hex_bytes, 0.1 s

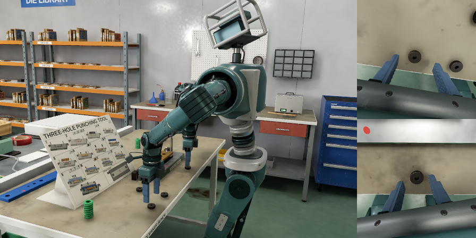R 59 519 1431, -1 100 0, 13 0 99, 48. L -86 509 1038, 0 100 1, 39 -1 92, 68. Base. Camera 561, 1 21 98, 100 -2 0

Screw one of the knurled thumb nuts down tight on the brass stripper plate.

8008008008008008009147FC7F98118018007F8620800800800
